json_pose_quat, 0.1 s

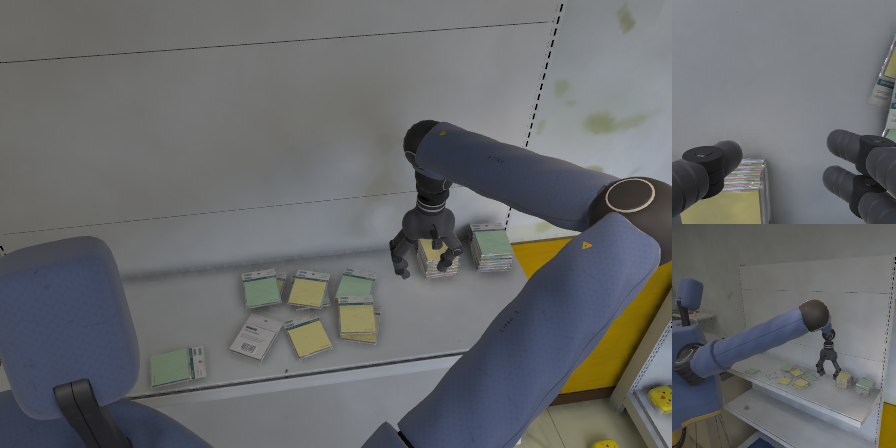R 806 -186 98, 1 -1 -100, -41 91 -1, 63, tips 0 -44 176, 15 42 178, -15 42 178. Base. Camera -138 -337 1082, 69 27 -67, 35 -94 -1
{"arm": {"position": [0.806, -0.186, 0.098], "rotation": [0.004, -0.207, 0.978, -0.004], "gripper": 0.063, "thumb": [0.000, -0.044, 0.176], "index": [0.015, 0.042, 0.178], "middle": [-0.015, 0.042, 0.178]}, "base": [0.000, 0.000, 0.000]}

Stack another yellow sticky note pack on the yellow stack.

{"arm": {"position": [0.758, -0.147, 0.082], "rotation": [-0.002, -0.203, 0.979, -0.001], "thumb": [0.000, -0.044, 0.177]}}
